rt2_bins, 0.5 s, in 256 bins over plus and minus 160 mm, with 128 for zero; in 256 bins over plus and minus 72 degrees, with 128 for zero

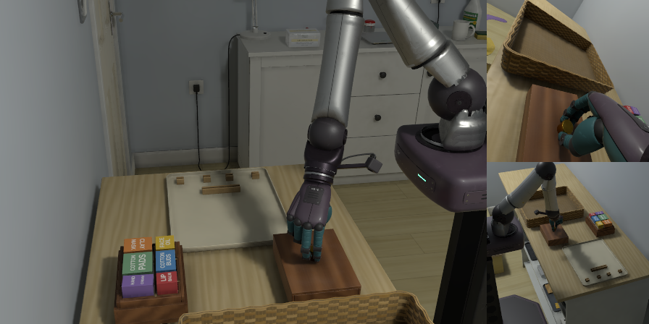R 391 138 71, 0 0 -100, 50 87 0, 12, tips 15 32 124, 24 60 125, 5 59 125, -10 40 61, -21 40 56. Base. Camera 681 1018 725, -15 -88 -45, -99 16 0

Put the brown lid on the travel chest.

0 155 127 176 130 123 128 255 128 128 128 128 128 128 128 128 128 128 128 126 128 128 126 128 128 128
